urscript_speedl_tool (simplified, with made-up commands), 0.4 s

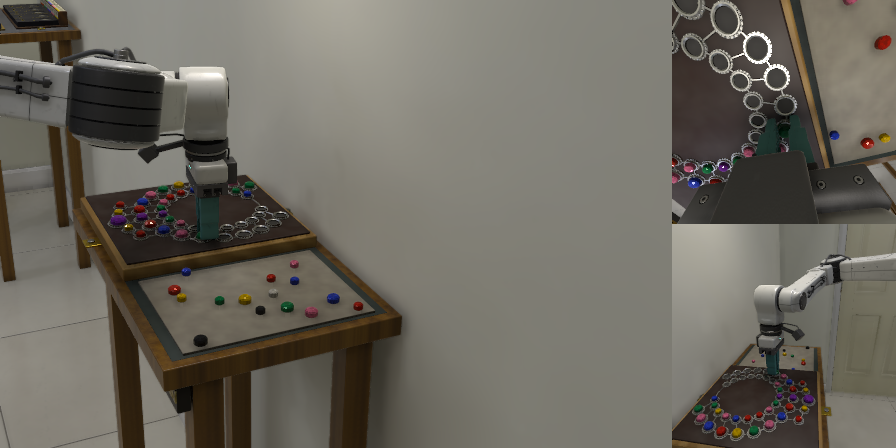R -186 557 1244, 0 100 0, 33 0 -94, 17. Base. Camera 600, 1 40 92, 100 -4 0

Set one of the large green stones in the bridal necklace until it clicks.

speedl(in_tool([0.000, 0.000, -0.003, 0.00, 0.00, 0.00]), a=5)
rq_move(169)
set_base([0.000, 0.000, 0.000])
